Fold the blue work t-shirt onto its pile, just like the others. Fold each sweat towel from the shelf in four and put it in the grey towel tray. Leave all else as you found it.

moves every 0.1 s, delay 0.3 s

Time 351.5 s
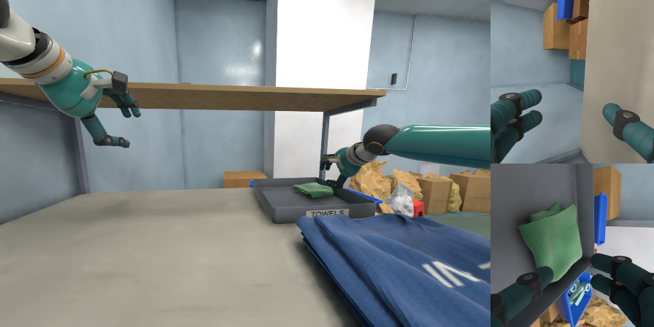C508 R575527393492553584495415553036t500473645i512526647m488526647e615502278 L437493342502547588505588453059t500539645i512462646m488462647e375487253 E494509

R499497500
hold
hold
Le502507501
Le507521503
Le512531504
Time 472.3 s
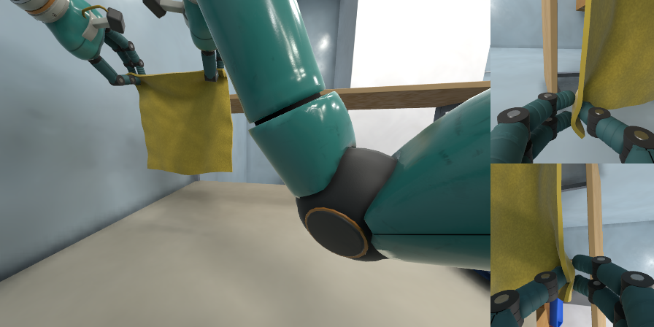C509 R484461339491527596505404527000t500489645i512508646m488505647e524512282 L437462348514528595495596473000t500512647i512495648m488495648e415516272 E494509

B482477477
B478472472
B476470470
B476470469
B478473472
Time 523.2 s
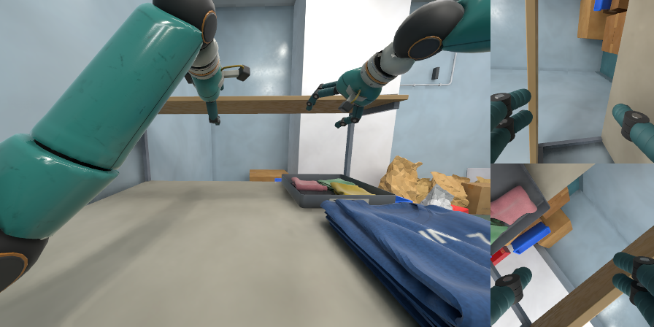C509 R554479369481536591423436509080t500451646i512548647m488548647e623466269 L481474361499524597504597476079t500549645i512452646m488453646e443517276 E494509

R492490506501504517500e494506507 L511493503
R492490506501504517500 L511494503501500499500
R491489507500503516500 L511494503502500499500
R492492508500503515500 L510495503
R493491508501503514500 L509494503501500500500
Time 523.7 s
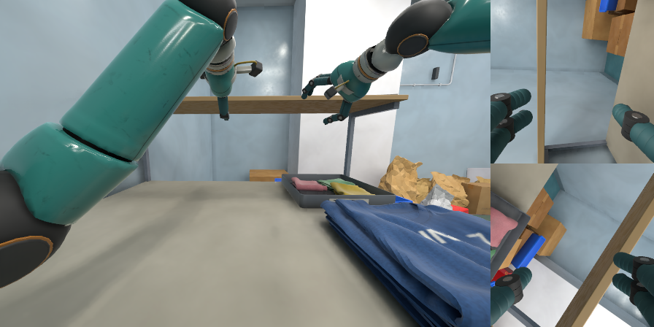C509 R549473372477529593448416513080t500451646i512548647m488548647e621470272 L487470362498521598504598479079t500549645i512452646m488453646e448514278 E494509

R494492507500503514500 L508495502501500500500
R495493506500503513500 L508496502502499500500
R495494506500502511500 L508495502
R495494506500502510500 L507496502
R496494505500502509500 L505497502501500500500
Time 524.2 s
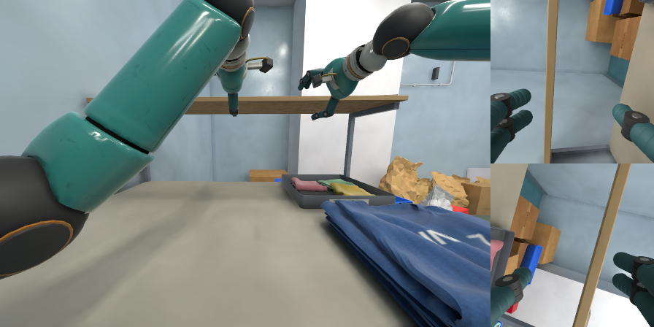C509 R547471379476523594474405516080t500451646i512548647m488548647e618478279 L493470367499519598505598481079t500549645i512452646m488453646e452514282 E494509

R497495505501502507500 L505497501
R497496504501501506500 L505497501
R497497503500501505500 L504498501
R499498502500501503500
R500499501
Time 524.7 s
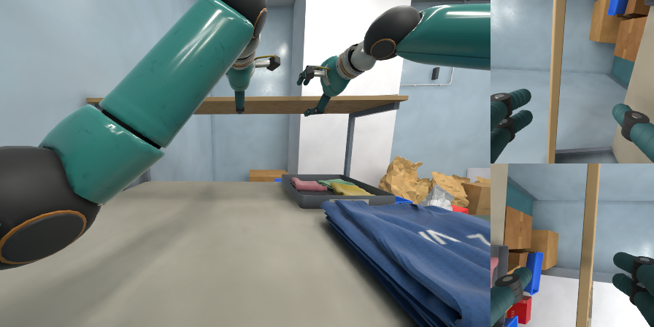C509 R545468382476518595490402516080t500451646i512548647m488548647e614482282 L497468368498517599505598483079t500549645i512452646m488453646e455512283 E494509

hold
hold
hold
R499500500e497510502
Re491524504
Re486532505
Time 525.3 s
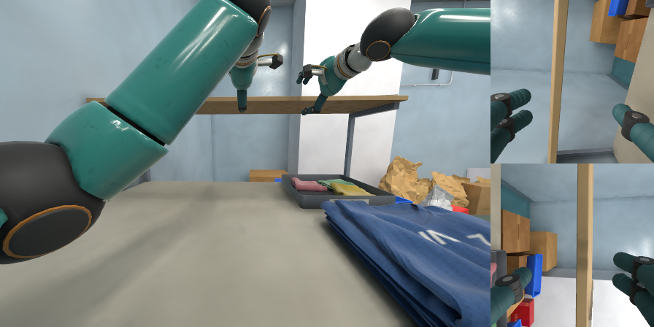C509 R544467383476517596494402516080t500451646i512548647m488548647e614483283 L497468368498517598505598483079t500549645i512452646m488453646e455512283 E494509

R500499500500500500500e483532505
R500501500e480532505
R500501500e477531505
Re474531504
Re472529504
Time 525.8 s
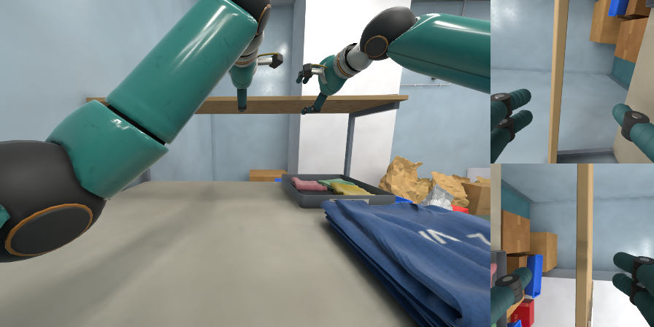C509 R544467382476518595494402517080t500451646i512548647m488548647e606497285 L497468368498517598505598483079t500549645i512452646m488453646e455512283 E494509

Re470527504
R500501500e468524504
Re478516502
hold
hold
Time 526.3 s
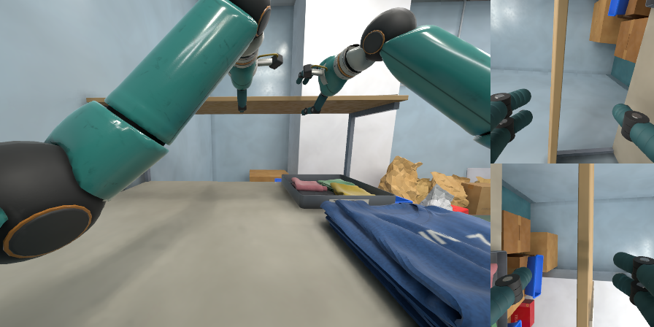C509 R544467382476517595494402516080t500451646i512548647m488548647e591512288 L497468368498517598505598483079t500549645i512452646m488453646e455512283 E494509

hold
R500500500
B500500499
B500498491
B501494475
B501489458
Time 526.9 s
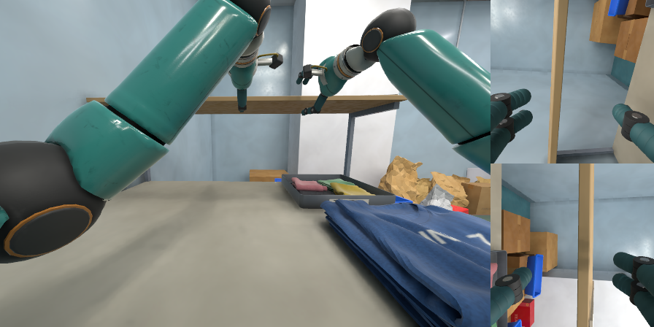C509 R545467382476517596494402516080t500451646i512548647m488548647e589514288 L498468368498517599505598483079t500549645i512452646m488453646e455512283 E494509

L503500500501500500500 B501485445
B500483437
B500482434
B501483436
B501485444
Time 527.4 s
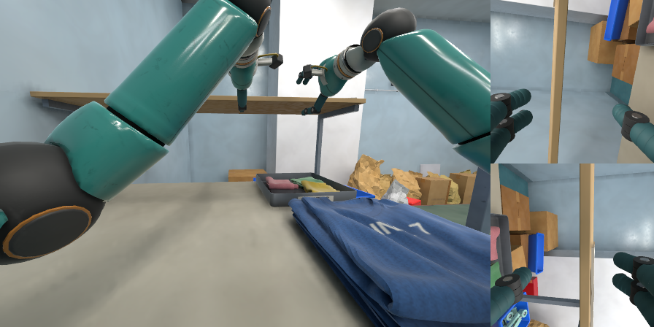C509 R555465379480517596495402517080t500451646i512548647m488548647e596512283 L508466367502516599505599484079t500549645i512452646m488453646e462511283 E494509

B500489456
B500493472
hold
hold
hold
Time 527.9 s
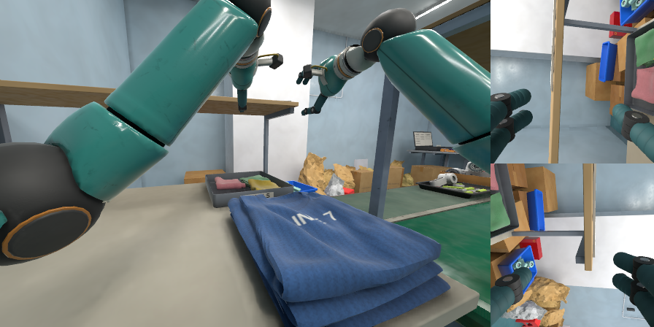C508 R544466383476517596495401516080t500451646i512548647m488548647e588512288 L497467369498516599505599484079t500549645i512452646m488453646e454511284 E494509

hold
hold
hold
hold
R499500502 L499500502
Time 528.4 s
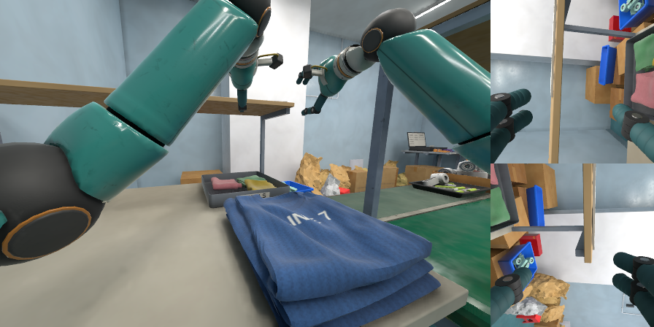C508 R540466384475517595494401516080t500451646i512548647m488548647e586512290 L494467369497516599506599484079t500549645i512452646m488453646e452511283 E494509

R499500509 L499500509
R497500518 L497500518
R496500526 L496501525
R495501530 L495501529
R495500530 L495500530
R495500529 L495500530500500500500
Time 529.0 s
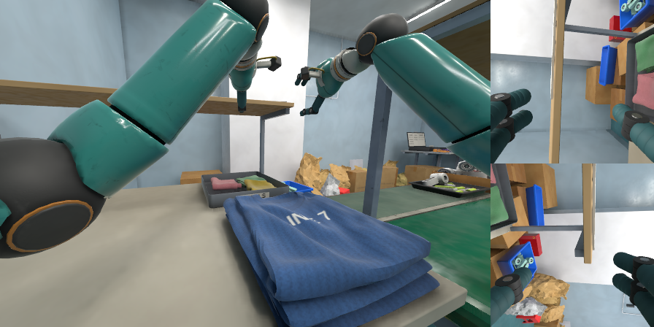C508 R539466389475517595494402516080t500451646i512548647m488548647e583510293 L493467374497516599506599484079t500549645i512452646m488453646e452509285 E494509

R496500526 L495500527
R497500522500500501500 L496501522
R498500513 L497501512
hold
hold
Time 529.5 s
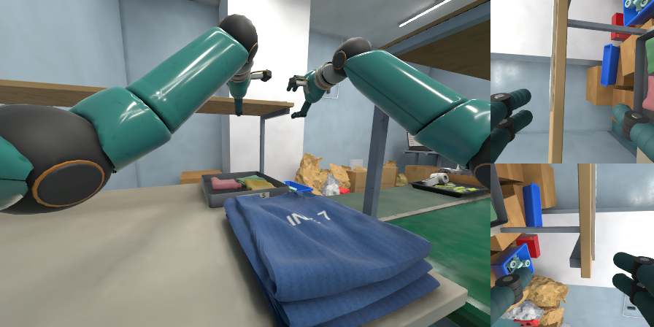C508 R536466405474517595494402516080t500451646i512548647m488548647e577503298 L490467390496517599506598484079t500549645i512452646m488453646e452502288 E494509

hold
hold
hold
R500500501 L500500502
R499500503 L500500504
R498500505 L499500505
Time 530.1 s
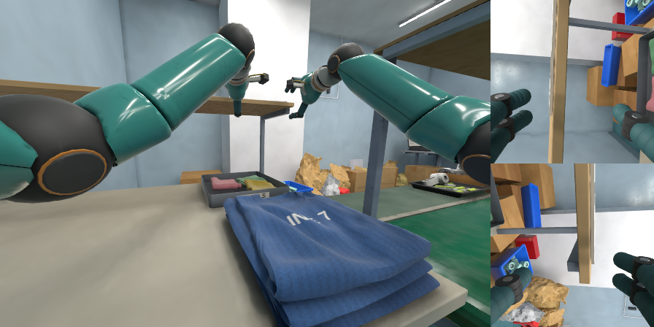C508 R536466407474517595495401516080t500451646i512548647m488548647e576503298 L490467391496516599506599484079t500549645i512452646m488453646e452501288 E494509

R498500506 L498500505
R498499505 L498499506
R498500505 L499499506
R498500505 L499500505
R499501506 L499501505
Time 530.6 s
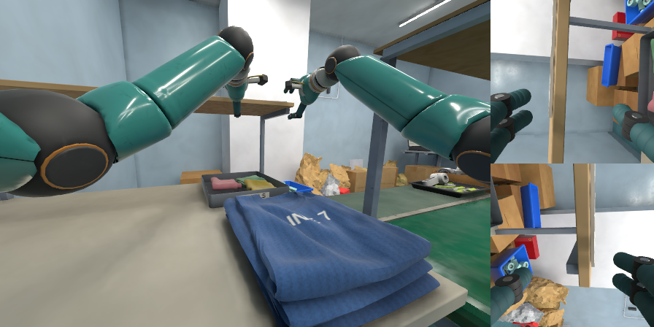C508 R535466409474517595495401516080t500451646i512548647m488548647e575502299 L489467394496517599506598484079t500549645i512452646m488453646e452500289 E494509

R498500505500499499500 L498500505
R498500505 L498500505
R499500505500500500500 L498500506
R498501505 L498500506
R498500506 L498500505
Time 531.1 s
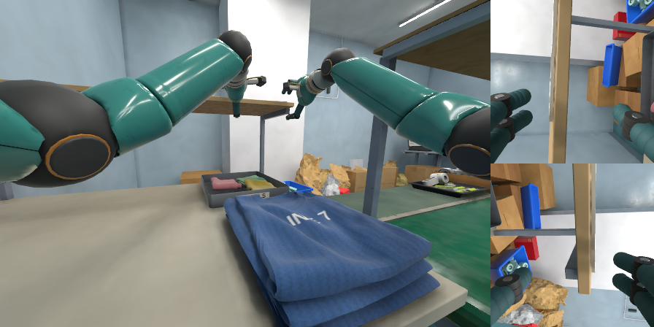C508 R534466412474517595494402516080t500451646i512548647m488548647e574499301 L488468397496517599506598484079t500549645i512452646m488453646e452498289 E494509

R498499506 L498500505
R498500505 L498500505
R498501505 L498500506
R498501505 L499500506
R498500505 L498500505
